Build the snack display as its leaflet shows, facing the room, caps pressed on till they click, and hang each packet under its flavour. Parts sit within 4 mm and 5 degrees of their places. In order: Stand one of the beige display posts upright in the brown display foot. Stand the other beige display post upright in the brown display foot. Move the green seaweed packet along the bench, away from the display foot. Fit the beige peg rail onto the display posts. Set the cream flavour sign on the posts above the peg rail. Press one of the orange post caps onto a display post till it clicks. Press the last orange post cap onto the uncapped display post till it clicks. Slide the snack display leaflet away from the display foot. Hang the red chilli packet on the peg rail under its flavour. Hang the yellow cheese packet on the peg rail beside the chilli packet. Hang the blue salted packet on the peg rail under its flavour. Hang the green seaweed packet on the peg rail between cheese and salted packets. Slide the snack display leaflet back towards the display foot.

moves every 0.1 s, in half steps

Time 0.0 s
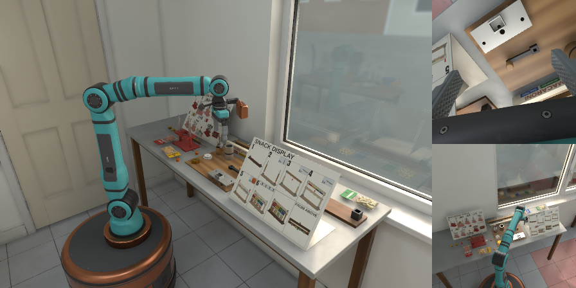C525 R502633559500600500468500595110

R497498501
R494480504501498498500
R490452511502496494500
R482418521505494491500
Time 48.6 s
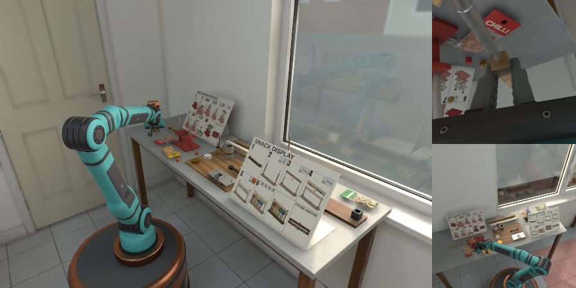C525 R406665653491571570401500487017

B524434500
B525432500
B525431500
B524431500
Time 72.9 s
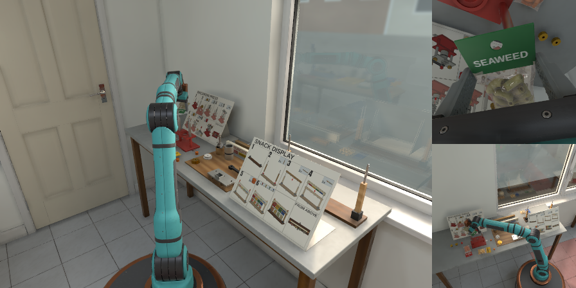C525 R438640677502591540402495518073

R344558579491456496500
R344564577491456495500
R346568576490456497500
R348574572490454496500
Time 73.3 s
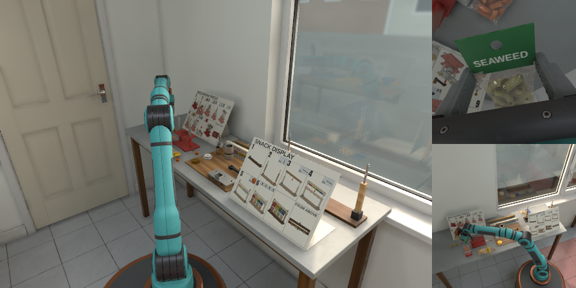C525 R413650690496594535400498494073

R352580572490454495500
R353588569491452495500
R358594565491450496500
R365604561493448496500
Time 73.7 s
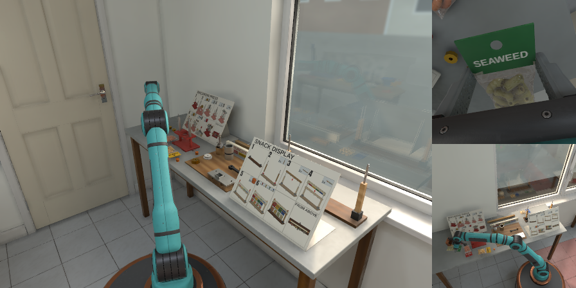C525 R390663701491596528405500469073

R375610554492446498500
R403604540496450498500
R433588527498458499500
R465556512500472500500
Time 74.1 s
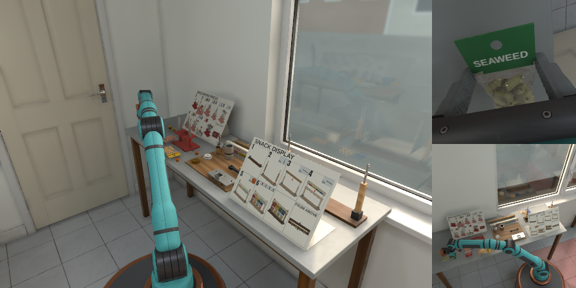C525 R373680709486597521417500444073

R483526503
hold
hold
hold
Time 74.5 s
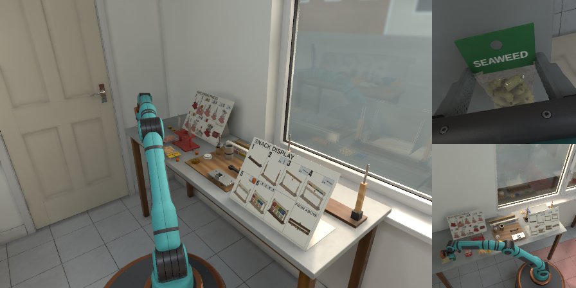C525 R371684709484597520421500439073

hold
R502516494
R505536491
R506552489
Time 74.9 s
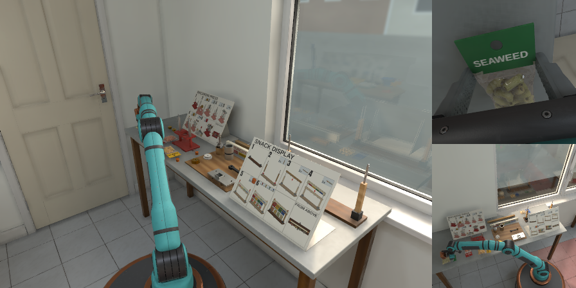C525 R372687709484597520421500439073

R505554491
R500540497
R494522505
hold
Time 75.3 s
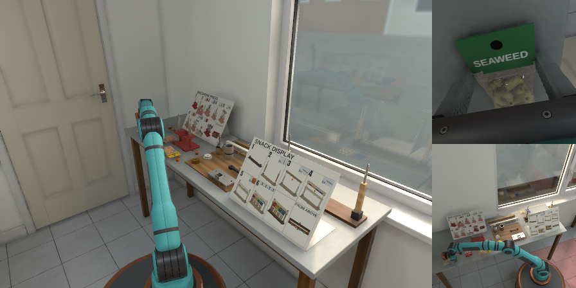C525 R372694709484597520421500439073

R495500504
hold
hold
hold
R498498499500500500510
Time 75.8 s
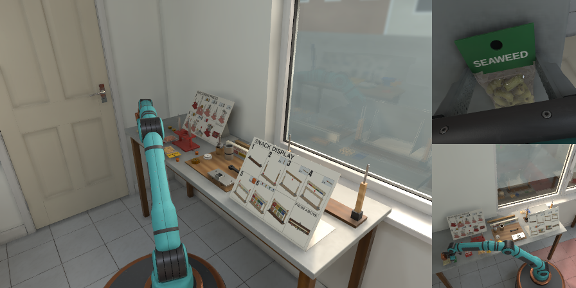C525 R372694709484597521421500439073

R498498499500500500509
hold
hold
R501482496
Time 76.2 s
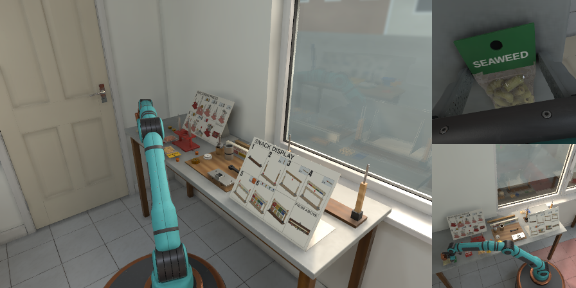C525 R372694709484597520421500439082

R502458494
R511432486
R522418474502500501500
R545412461504500501500
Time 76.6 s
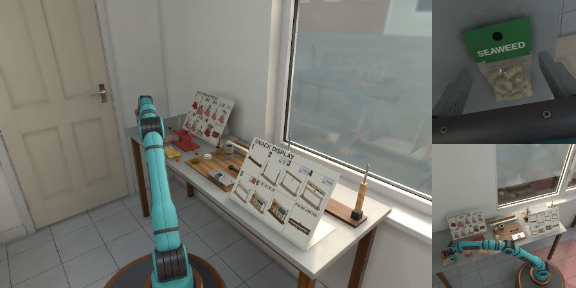C525 R373686708484597521421500439082

R570410448509500502500
R591408441512500501500
R605410437514500501500
R612414440517500501500
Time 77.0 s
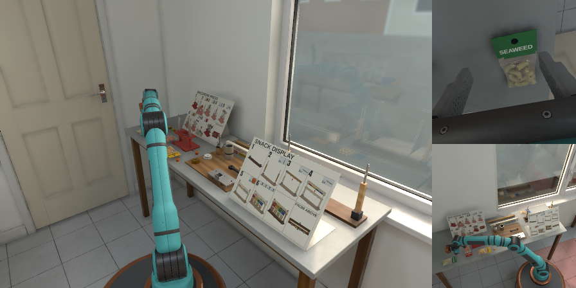C525 R385672700483595526421502439082

R616418441517502501500
R621422442518502499500
R623426441517502498500
R626430443517500498500
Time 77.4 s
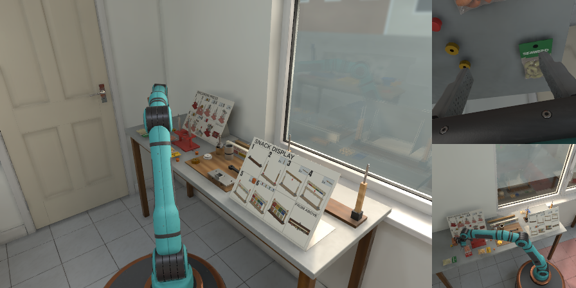C525 R404660691483592535420508440082

R628434444515500496500
R631438443514500495500
R632440444512502494500
R633444442511502496500
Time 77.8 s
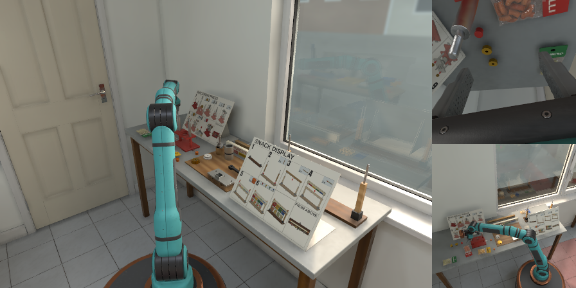C525 R425650683484589542421514441082

R635448443509502494500
R637452442508502493500
R639458443506502492500
R640464444504502491500
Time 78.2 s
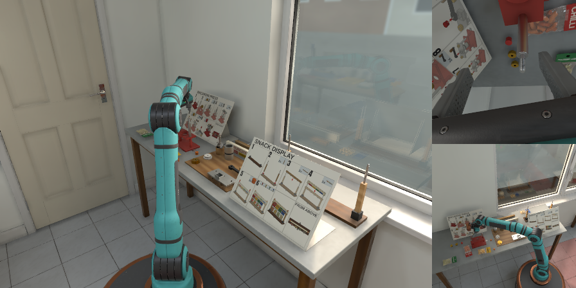C525 R447643674487588547421519442082

R643468443503502492500
R643472443500502493500
R644476441499502492500
R643482442496502492500
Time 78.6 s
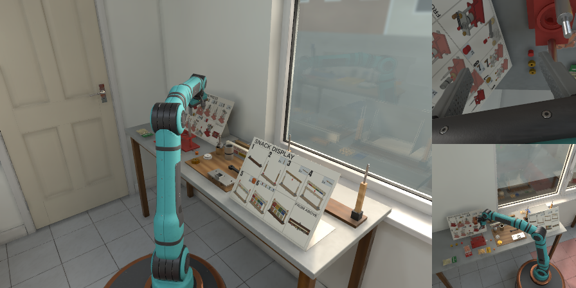C525 R470639665491587548421523443082

R643488442493502493500
R644492441490502493500
R644498441489502495500
R644504441486502495500
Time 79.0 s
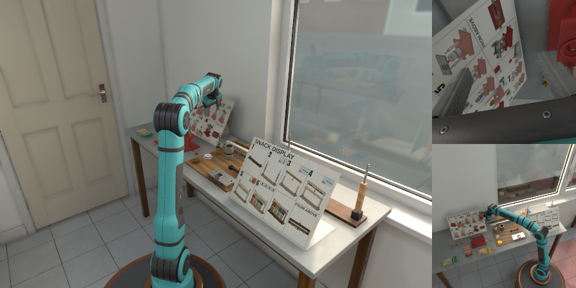C525 R492638656494590544421523443082

R644512442485502497500
R644520442484500498500
R643526441483500500500
R640534442482500501500
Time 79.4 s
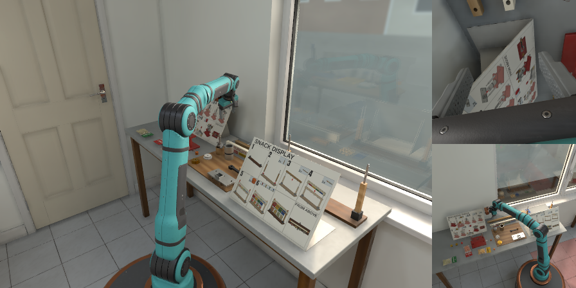C525 R515641648495593537421519441082

R637542443480500503500
R633550443480500503500
R631558443481502506500
R624572446482502507500
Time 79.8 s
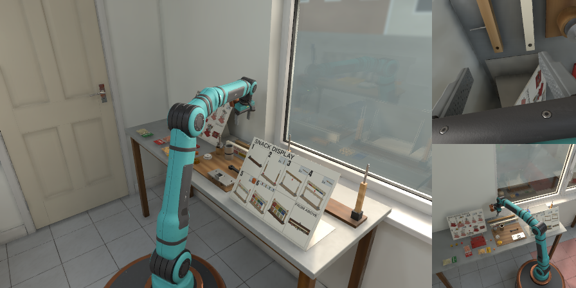C525 R537648639493596527421511440082

R617582449481502508500
R602598455484500508500
R585610461487500508500
R559618472
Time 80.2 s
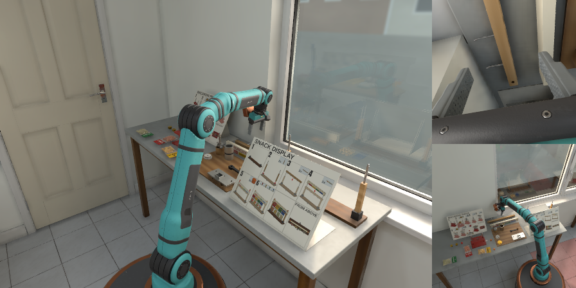C525 R554663632488598519420502440082

R531616486
R510602497497500500500
R499582502
R496556502
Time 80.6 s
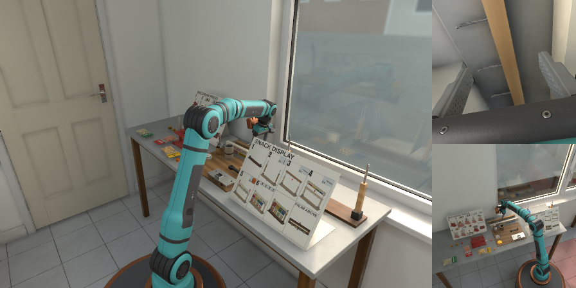C525 R558680631487598517420500439082

R497530500
hold
hold
hold
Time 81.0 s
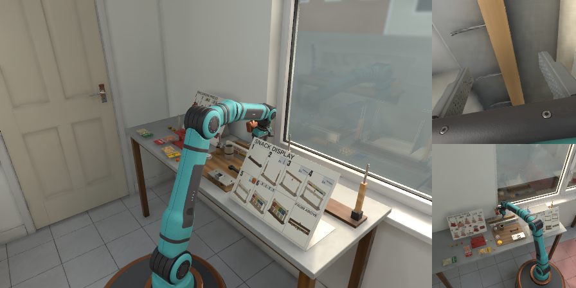C525 R558685631487598516420500440082

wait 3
R498496499
hold
hold
E500492
E500469
E500436
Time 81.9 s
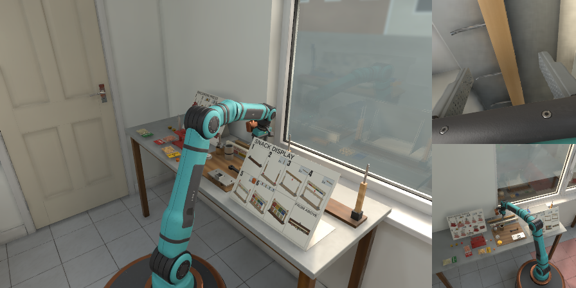C525 R558684631487598516420500440082

E500404
E500385
E500383
E500401
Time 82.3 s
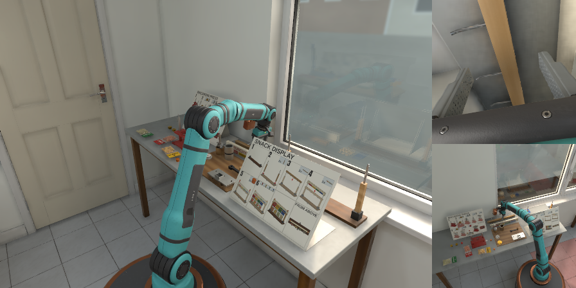C525 R558684631487598516420500440082

E500433
hold
hold
hold
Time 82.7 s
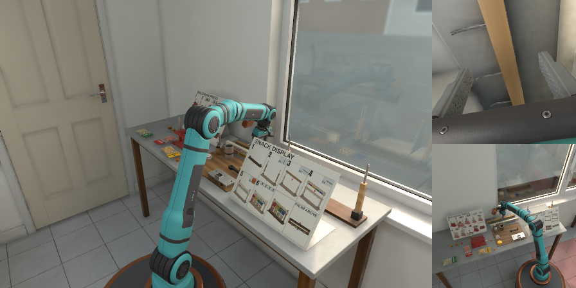C525 R558684631487598516420500440082

hold
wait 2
R498504493500500500470
R497514490
R496528492
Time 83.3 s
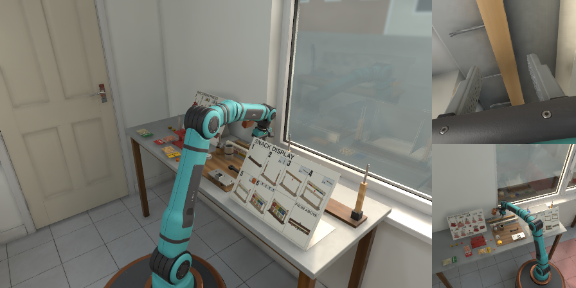C525 R558685631487598516420500440052

R496536495
R495540496
R496536499
R496524499
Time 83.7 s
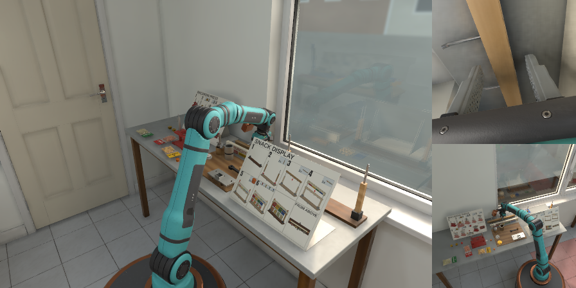C525 R557692630487598516420500440052

hold
hold
R500498497
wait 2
R498496499501500498460
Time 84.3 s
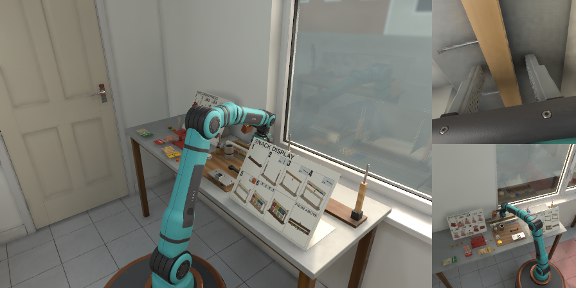C525 R557694630487598516420500440052

R498496499501500498460
R498496499500500500460
R500496497500500500469
hold
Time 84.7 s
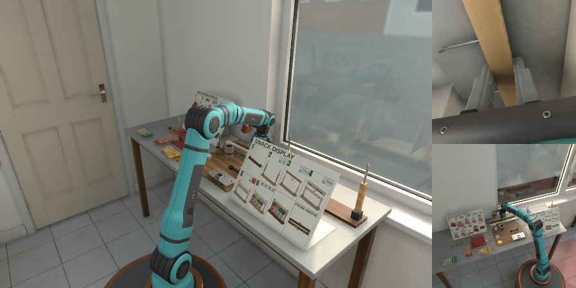C525 R557693630487598516420500440023

hold
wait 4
R497484498
R496462495
R490430487500506500500
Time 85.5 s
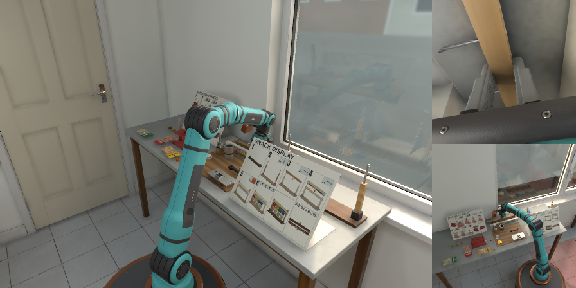C525 R557692630487598516420500440023

R482402474501516498500
R476382462501530498500
R472372453501540498500
R471370445500548500500
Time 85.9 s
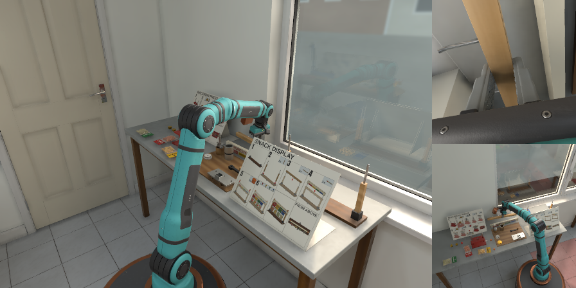C525 R554676626490598518413501450023

R473370443500552500500
R475372437500556500500
R477374433500558500500
R480378429500558500500
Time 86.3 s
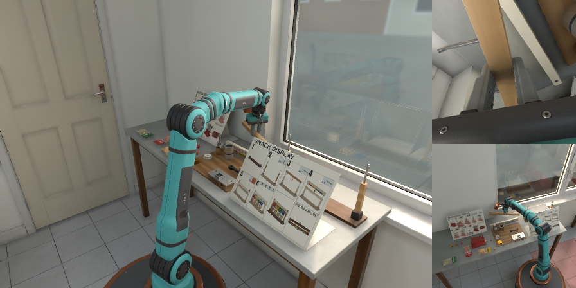C525 R550656616496598520402500478023

R484382427502560500500
R488388426502560500500
R492394423502560500500
R496402422502560502500
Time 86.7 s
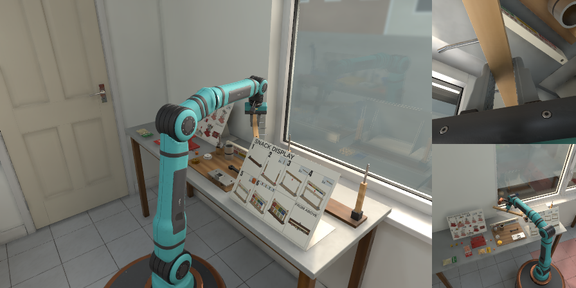C525 R548639605502598521401500511023

R501408419502560502500
R504414416502560502500
R507420415502560501500
R509426413503560501500
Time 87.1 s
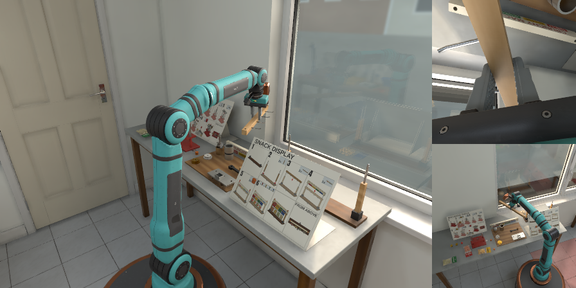C525 R548625593508597521410498543023

R515432411503560501500
R519436410503560501500
R521444409504560502500
R524448407504560502500
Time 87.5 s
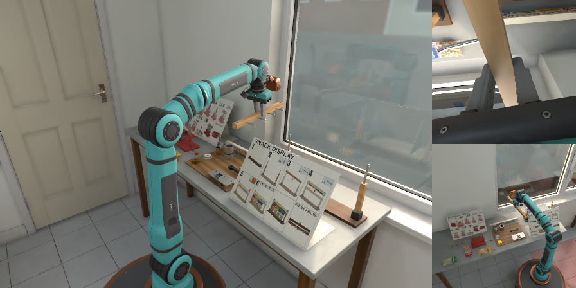C525 R551615579514597519429496571023

R527456405504560501500
R530462402504560501500
R534466401504560501500
R538472401504560500500
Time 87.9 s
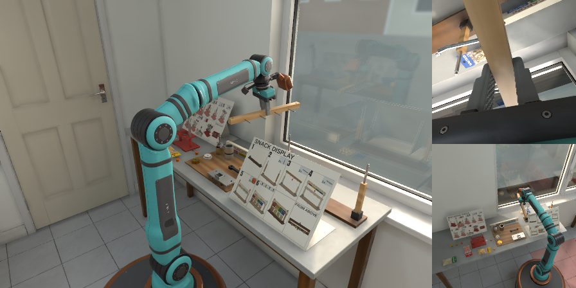C525 R556609564518597516457493590023

R540478399504562500500
R544484397502562501500
R547490395502560501500
R551496394504560501500
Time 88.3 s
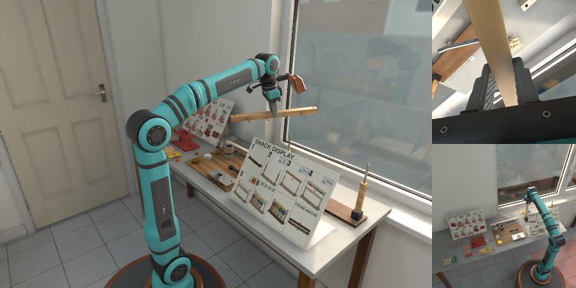C525 R563606548523597512489490599023

R554500393504560500500
R555506392504560498500
R558510393504560500500
R562518392506560499500
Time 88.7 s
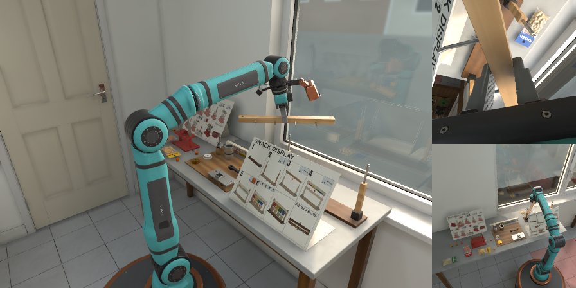C525 R572607532525597507522487597023

R566522395506560499500
R570528396506560498500
R571534399506560498500
R573538406505560497500
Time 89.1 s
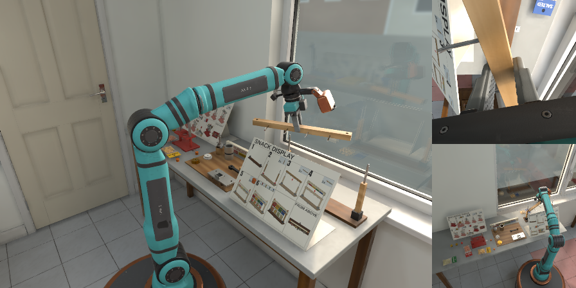C525 R582611516527596502552484584023

R575542416505560497500
R571542434505552496500
R562538458504540496500
R545528479503524497500
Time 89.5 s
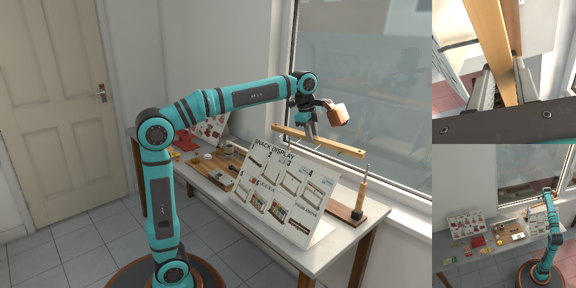C525 R594618504528596497574480564023

R526516491
hold
hold
hold
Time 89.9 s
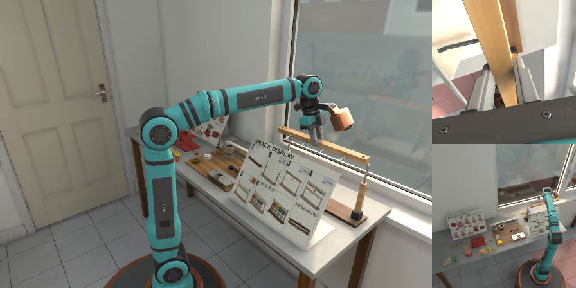C525 R597620503528596496577479560023

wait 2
R497498500
R496498502
hold
R496498502498502499500
hold
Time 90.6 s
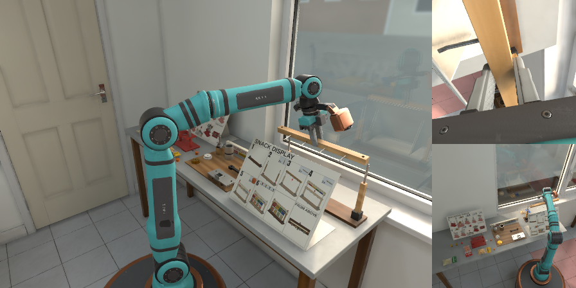C525 R597621503529596496577480560023

hold
R498496499500500500500
hold
R511500509
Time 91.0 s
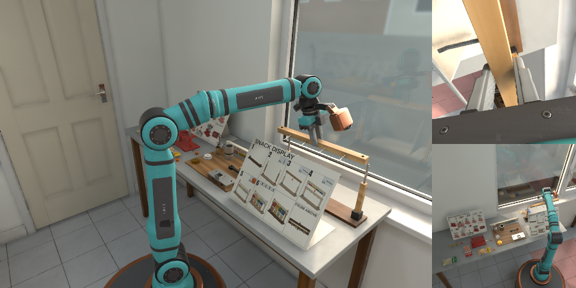C525 R597621503529596495578480560023

R531506526
R550514543
R563522556
R557526551
